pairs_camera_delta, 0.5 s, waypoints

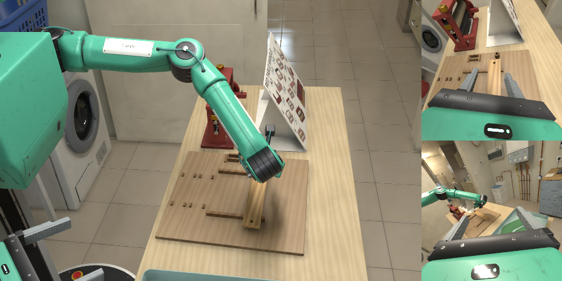R -207 171 698, 79 -27 55, 60 54 -60, 110. L 151 59 1322, 7 -1 100, 93 36 -6, 60. Base. Camera 984, -7 -80 -60

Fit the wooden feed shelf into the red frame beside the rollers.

R: position x=+0 y=-1 z=+0 rotation rx=-0.1 ry=+0.0 rz=-0.1 | L: position x=+4 y=+39 z=+4 rotation rx=+2.2 ry=+0.0 rz=-6.1 | base forward=+0 left=+0 turn_left=+0.0
